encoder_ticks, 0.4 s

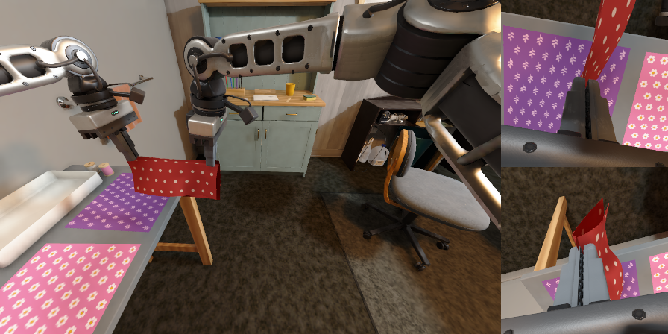R joints 117 6 -109 74 -58 77 -14, 473 38 193, 3 12 -99, -97 24 0, 2. L joints 109 40 -100 73 -71 94 -71, 524 241 192, -3 -12 -99, -97 24 0, 2. Torso joints 336. Base. Camera 126 -12 423, 79 -11 -60, -14 -99 0
3384,2113,811,2892,1392,2925,1887,2,3285,2506,911,2877,1245,3121,1235,2,336,0,0,2048

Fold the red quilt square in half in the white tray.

3386,2114,811,2895,1393,2925,1890,1,3286,2508,911,2880,1245,3122,1236,1,336,103,0,2047
